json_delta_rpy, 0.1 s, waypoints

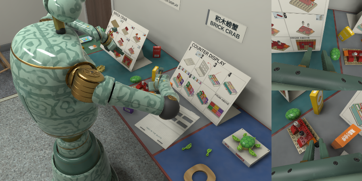R 521 -46 60, 26 59 -77, 91 -41 0, 15. L 477 284 157, 66 -10 -74, -17 -99 -1, 29. Base. Camera -123 -872 956, 39 64 -66, 85 -53 0

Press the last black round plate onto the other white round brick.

{"right": {"position": {"x": -6.9, "y": 37.5, "z": 29.5}, "rotation": {"roll": -0.2, "pitch": 0.6, "yaw": 0.1}, "grip": 0.00}, "left": {"position": {"x": 0.2, "y": 0.3, "z": -0.2}}, "base": {"forward": 0.0, "left": -0.2, "turn_left": 0.0}}
